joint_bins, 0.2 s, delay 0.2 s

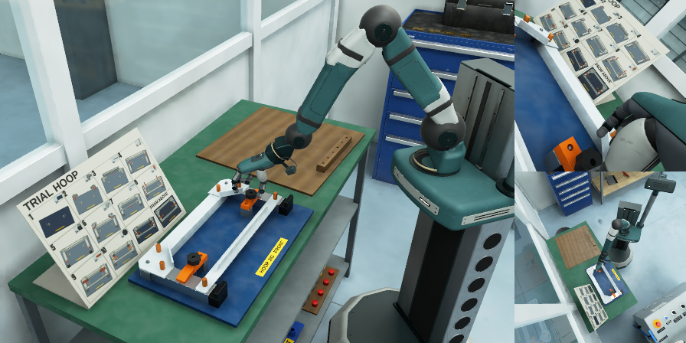R joints 22 31 125 -22 0, 556 -185 908, 14 -6 -99, 92 -37 16, 35, tips 16 10 125, 15 77 125, 6 44 74. Torso joints 647. Base. Camera 896 926 1746, -27 -79 -55, -95 31 1

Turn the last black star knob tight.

128 132 120 133 127 52 127 130 127 128 128 128 128 128 128 128 128 128 128
